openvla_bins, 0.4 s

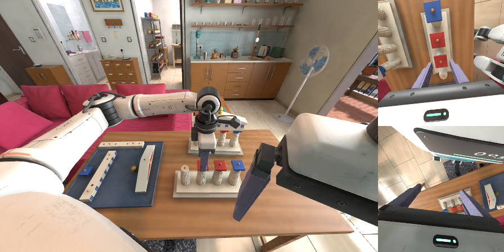R 138 149 166, 0 79 61, -87 -30 39, 128. L 52 137 494, 0 79 61, 0 61 -79, 56. Base. Camera 593, 0 -79 -61

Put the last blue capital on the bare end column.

128 128 128 128 128 128 255 72 123 131 128 128 128 111 128 128 128
